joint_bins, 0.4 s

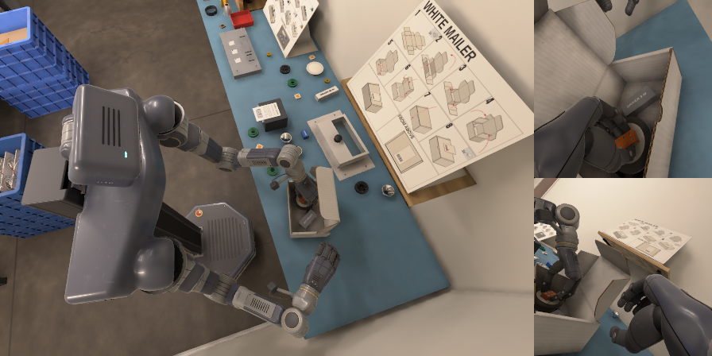R joints 41 23 -12 93 84 -84 -63, 515 -213 953, 44 56 -70, 43 55 71, 31, tips 15 24 124, 21 70 125, 4 70 125, -13 71 121, -28 73 109. L joints -3 31 -18 89 27 -85 -25, 512 6 841, 0 0 -100, -62 78 0, 21, tips 15 -27 125, 21 -63 126, 3 -63 125, -13 -60 122, -27 -60 109. Torso joints 534. Base. Camera 341 -281 1824, 3 38 -93, 99 -14 -2

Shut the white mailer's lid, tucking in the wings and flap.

128 128 128 128 128 128 128 84 128 128 128 128 128 128 128 128 128 128 128 128 128 128 128 128 128 128 128 128 128 128 87 128 131 128 128 123 128 128 123 129 128 120 128 128 119 128 128 128 128 128
